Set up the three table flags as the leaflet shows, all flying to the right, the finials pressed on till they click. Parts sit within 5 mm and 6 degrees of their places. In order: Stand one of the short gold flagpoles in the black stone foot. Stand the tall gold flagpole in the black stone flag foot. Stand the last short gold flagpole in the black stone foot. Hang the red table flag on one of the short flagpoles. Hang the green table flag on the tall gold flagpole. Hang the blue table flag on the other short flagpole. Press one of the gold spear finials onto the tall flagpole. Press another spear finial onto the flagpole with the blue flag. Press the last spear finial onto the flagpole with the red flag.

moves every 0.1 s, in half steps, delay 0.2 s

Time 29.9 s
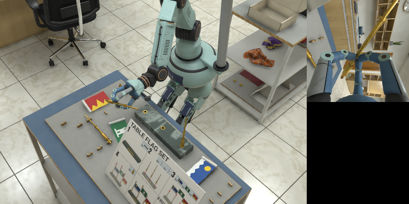C546 R470754496426509433447431549004t500486633i506505633m494505633e527677586

R600532518439500456500
R600536516441496458500
R600536514444494459500
R600536516444490459500
R592534517450488463500
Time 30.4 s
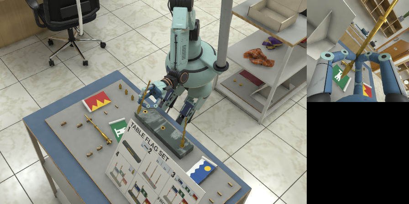C546 R495762501430502429429485569004t500486633i506505633m494505633e535680579

R570532515461490470500
R547530509474492479500
R520524504489496491500
R506516499
R500508498500500500500
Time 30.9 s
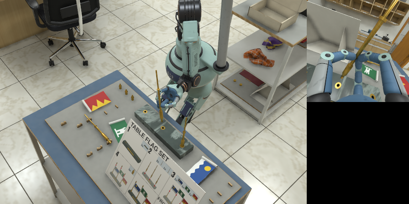C546 R511769505436496424425524562004t500486633i506505633m494505633e542687569

hold
hold
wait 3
R502516500500500498500
R504532500
R502538500
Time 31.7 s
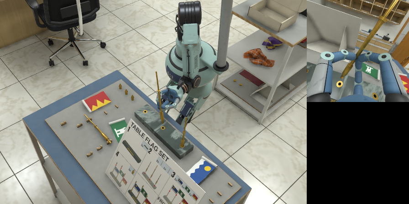C546 R511773505435497424425525562004t500486633i506505633m494505633e542689567

R500532500
R500524500
R502520498504500502500
R505510493511500507500
R511502487517500512500
